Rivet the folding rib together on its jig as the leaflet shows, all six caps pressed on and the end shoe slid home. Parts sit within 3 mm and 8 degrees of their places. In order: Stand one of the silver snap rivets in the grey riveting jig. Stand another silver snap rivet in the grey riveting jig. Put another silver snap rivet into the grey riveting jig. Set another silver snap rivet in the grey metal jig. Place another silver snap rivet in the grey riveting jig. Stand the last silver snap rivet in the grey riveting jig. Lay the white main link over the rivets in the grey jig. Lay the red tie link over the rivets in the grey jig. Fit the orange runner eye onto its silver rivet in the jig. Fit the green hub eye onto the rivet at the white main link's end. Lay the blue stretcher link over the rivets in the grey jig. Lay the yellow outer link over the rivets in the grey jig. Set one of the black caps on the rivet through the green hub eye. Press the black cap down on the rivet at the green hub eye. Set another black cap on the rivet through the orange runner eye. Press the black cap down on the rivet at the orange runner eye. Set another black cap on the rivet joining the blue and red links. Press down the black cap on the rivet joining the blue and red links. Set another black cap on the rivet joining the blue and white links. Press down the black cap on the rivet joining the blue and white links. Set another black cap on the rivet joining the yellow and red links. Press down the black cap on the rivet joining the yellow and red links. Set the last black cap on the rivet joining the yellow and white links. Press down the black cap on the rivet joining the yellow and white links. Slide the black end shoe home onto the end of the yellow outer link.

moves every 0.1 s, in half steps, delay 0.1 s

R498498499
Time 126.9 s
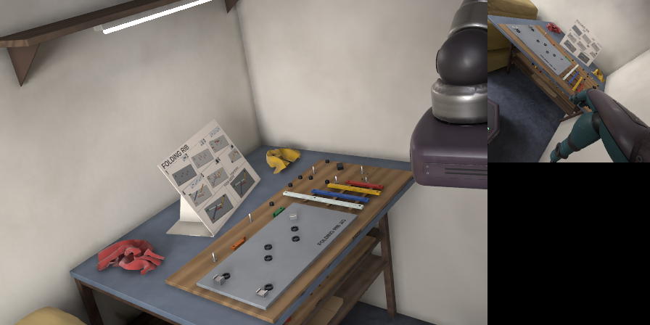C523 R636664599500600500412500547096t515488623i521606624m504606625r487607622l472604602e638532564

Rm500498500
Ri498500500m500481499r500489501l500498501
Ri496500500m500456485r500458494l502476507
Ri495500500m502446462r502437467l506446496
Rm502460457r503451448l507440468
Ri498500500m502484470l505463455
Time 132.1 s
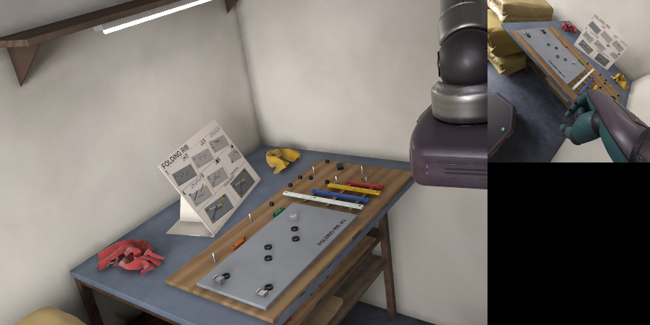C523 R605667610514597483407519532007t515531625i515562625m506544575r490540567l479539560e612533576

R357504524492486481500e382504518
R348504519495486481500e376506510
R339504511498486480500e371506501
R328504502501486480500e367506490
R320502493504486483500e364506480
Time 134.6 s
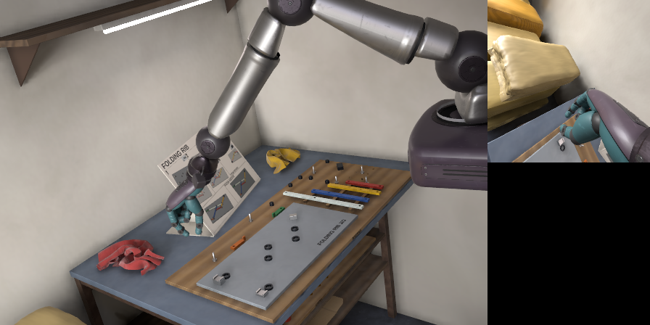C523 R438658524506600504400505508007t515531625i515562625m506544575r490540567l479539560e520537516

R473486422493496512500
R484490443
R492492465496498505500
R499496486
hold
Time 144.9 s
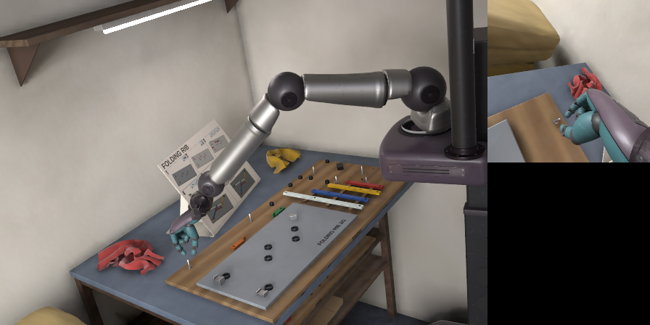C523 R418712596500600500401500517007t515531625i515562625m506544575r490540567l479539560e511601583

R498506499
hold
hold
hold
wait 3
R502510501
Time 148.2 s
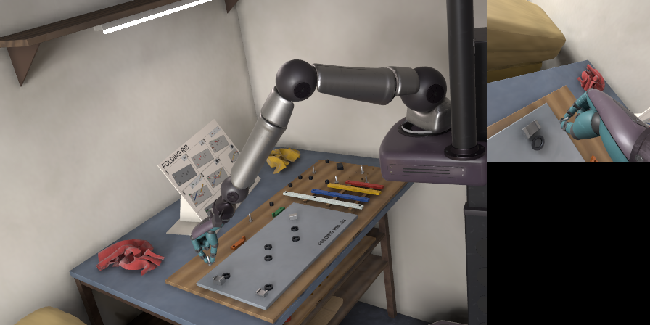C523 R440711577500600500403500525000t515538625i516557626m506544572r490540564l479539558e519588561

R550514463
R533518478
R519516489
hold
hold
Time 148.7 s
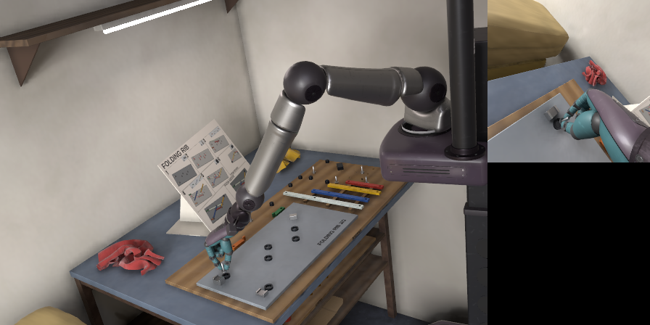C523 R447714572499600500404500527000t515538625i516557626m506544572r490540564l479539558e522589554

hold
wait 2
R502498501500502500500
hold
hold
R502498501500500500500
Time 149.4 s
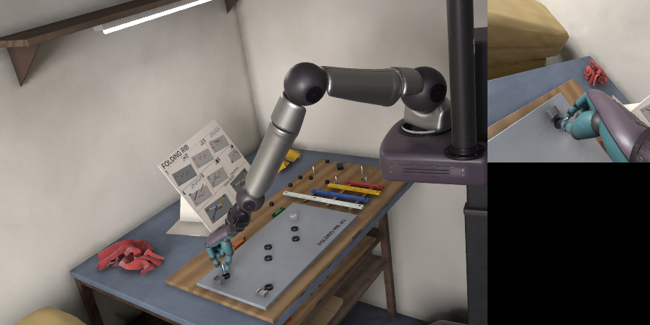C523 R447714572500600500404500528000t515538625i516557626m506544572r490540564l479539558e522589554

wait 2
R504502501
R504506501
R504512501
R503514500
R503512500
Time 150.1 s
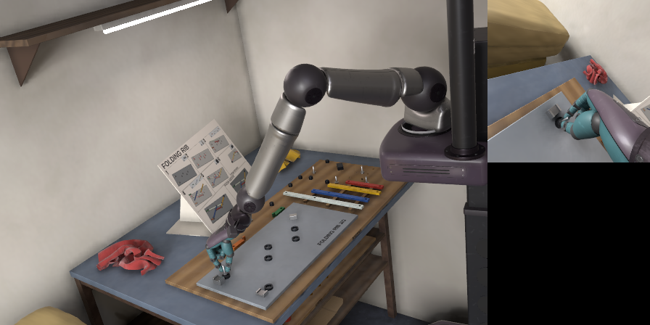C523 R447716572500600500404500528000t515538625i516557626m506544572r490540564l479539558e521590554

R503510500t500501499m500500499r500500499l500500499
Rt500501500i500499500l500500499
Rt500499500i500501500m500500501r500500501l500500501
Rt500497500i500504500m500500501r500500501l500500501
Rt500495500i499505500
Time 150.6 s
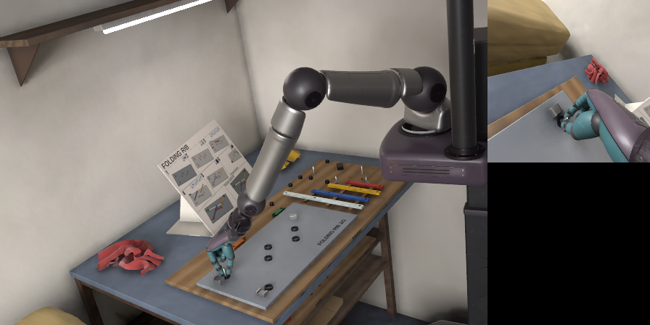C523 R447718572500600500404500528000t515537625i516558626m506544573r490540565l478539558e521592554

Rt500493500i499506500m500500501
Rt500495500i499503500r500500501l501500501
Rt500498499
Rr500500501
Rm500500501
hold
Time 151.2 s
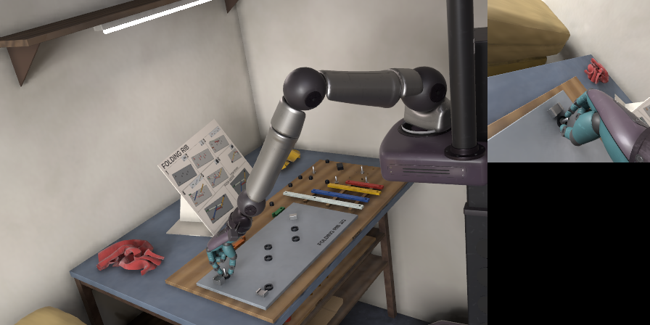C523 R447718572500600500404500528007t515531624i515562626m506544574r490540566l479539559e521592554

hold
R502480501
R503462505
R509450530
R515456561
R523468596
R527482617500502500500
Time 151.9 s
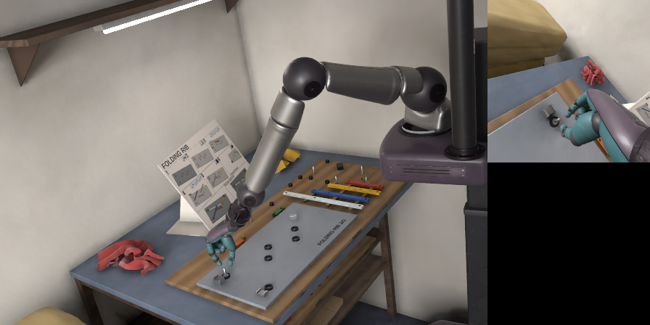C523 R448711577500600500404500528007t515531624i515562626m506544574r490540566l479539559e521583562

R531490628
R532496632
R531496633498502499500
R533498634
R530498635
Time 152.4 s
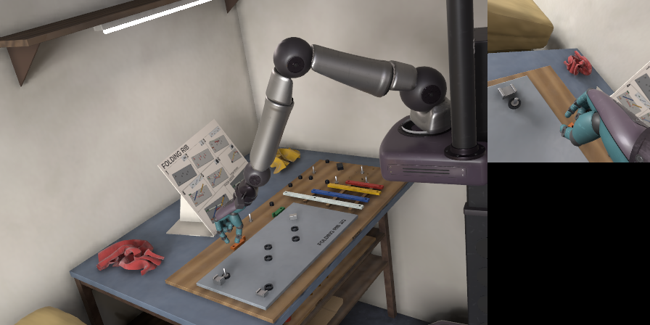C523 R454709604500600500404500529007t515531624i515562626m506544574r490540566l479539559e519578590

R530500635499502502500
R531500633
R531500633
R531502628500502500500
R528504621
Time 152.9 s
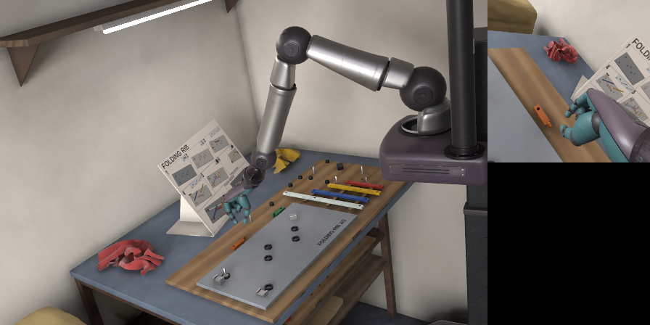C523 R460709631500600499405500530007t515531624i515562626m506544574r490540566l479539559e524578618

R524506604500502500500
R522508587
R515514561
R511518537
R505514519
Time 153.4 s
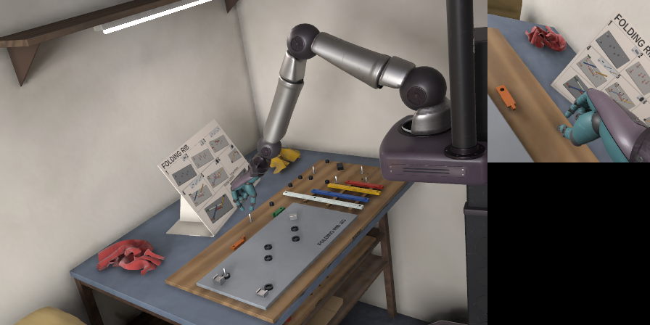C523 R464712650500600499405500531007t515531624i515562626m506544574r490540566l479539559e531582634

hold
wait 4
R501498498
hold
hold
R501498498
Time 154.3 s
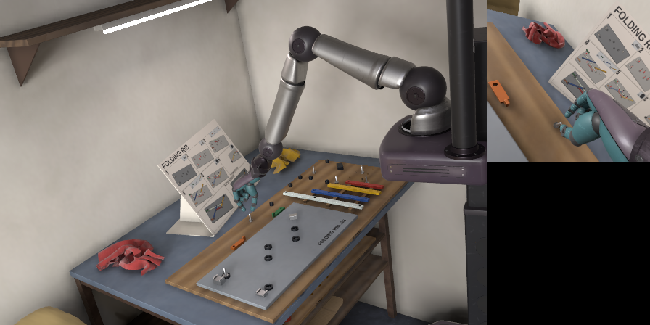C523 R464713652500600499405500531007t515531624i515562626m506544574r490540566l479539559e531583635

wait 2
R503512500
R504524498
R504534498
R503534500
R503528500
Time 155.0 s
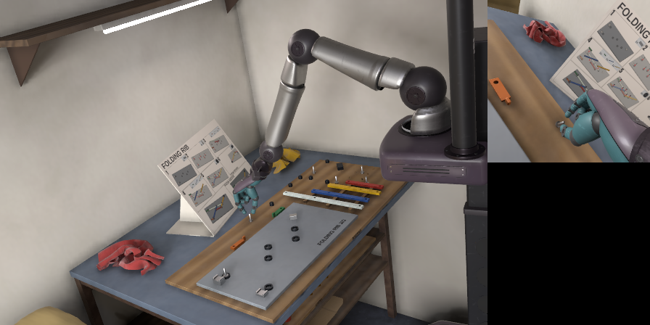C523 R464717652500600499405500531007t515531624i515562626m506544574r490540566l479539559e529587636

R503520500t500504501i501493500
hold
R503504500t500504500i501492499
Rt500506499i501493499
Rt500506500
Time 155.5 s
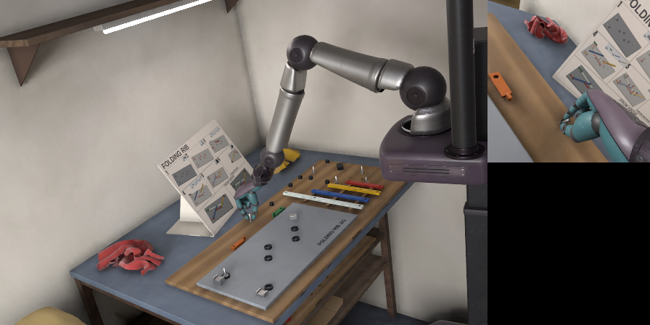C523 R464721651500600499405500531000t515535625i516555626m506544574r490540566l479539559e529589636

Rt500502499i500497499m500499499
Rm500499498r500500499l500500499
Rr500500498
R500500500m500500498
hold
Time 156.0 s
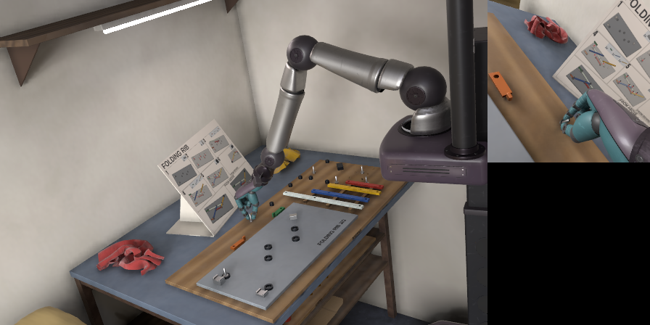C523 R464721651500600499405500531000t515535624i516554626m506543573r490540564l479539558e529589636

hold
R502480494
R504462483
R507448454500498500500
R512450422500496500500
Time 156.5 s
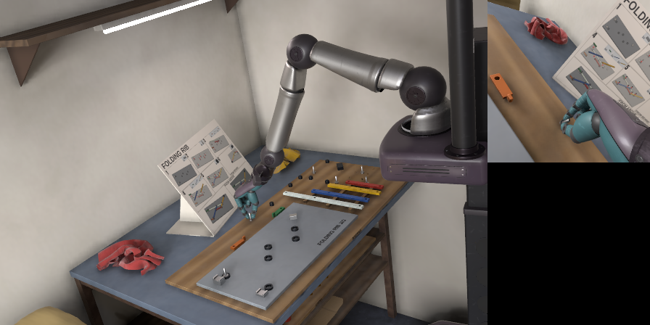C523 R464717650500600499405500531000t515535624i516554626m506543572r490540564l479539558e529585633

R516460392500492500500
R518472373500492500500
R518482363500492500500
R519490359500492500500
R520496357500490500500
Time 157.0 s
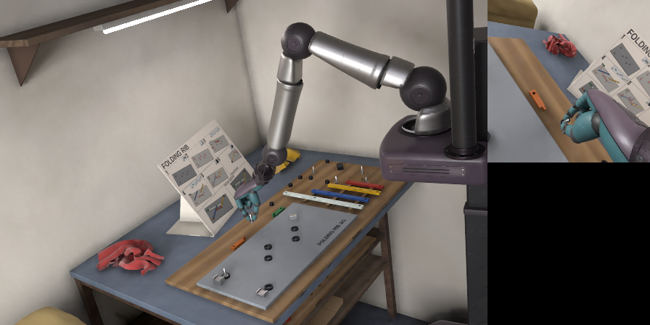C523 R467711627500600499403500526000t515535624i516554626m506543572r490540564l479539558e524576614

R520498357500490500500
R519498359500490500500
R519498359500490500500
R521498360501492498500
R520498357500492500500
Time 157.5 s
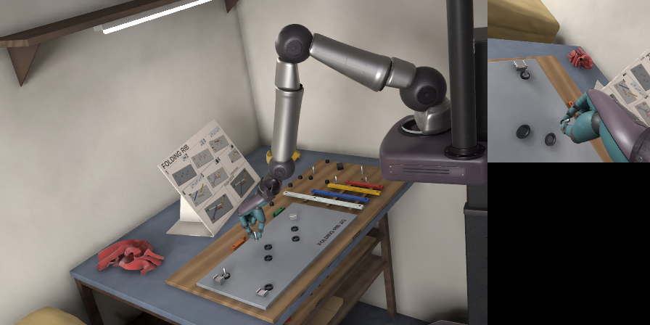C523 R471710597500600499402500519000t515535624i516554626m506543572r490540564l479539558e521574590

R519498359500492500500
R521500360500490500500
R520502364500490500500
R519504371500492500500
R517506387500492500500
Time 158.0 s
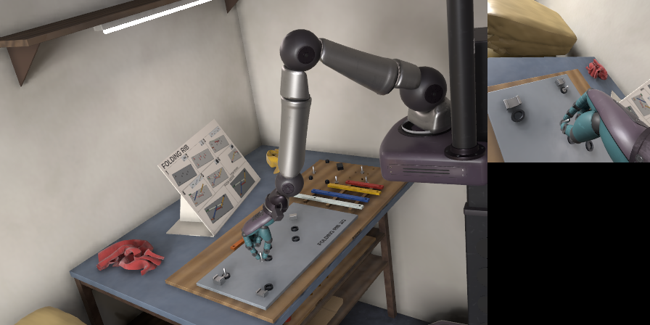C523 R474711568500600500401500513000t515535624i516554626m506543572r490540564l479539558e524574565

R516508405
R510514434500496500500
R508516458
R505514478500498500500
hold
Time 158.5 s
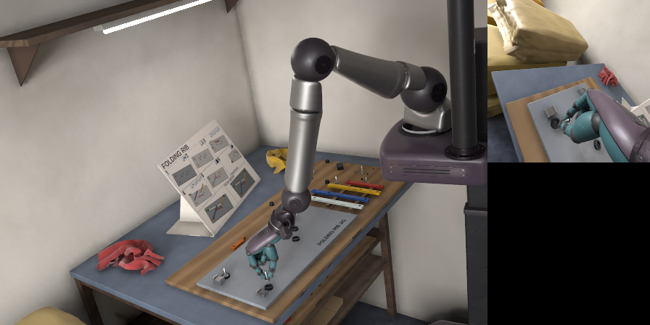C523 R477713552500600500401500510000t515535624i516554626m506543572r490540564l479539558e528577553

hold
hold
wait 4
R502502501
R500508503
R500512503
